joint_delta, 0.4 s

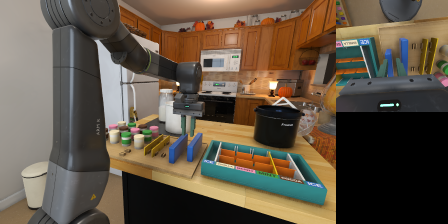R joints -24 16 82 0 81 -7, 474 110 124, 1 0 -100, -51 86 -1, 22. Torso joints 357. Base. Camera 66 -331 337, 56 80 -22, 82 -57 2

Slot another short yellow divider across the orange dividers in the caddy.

R368480528503493631500 B500500500
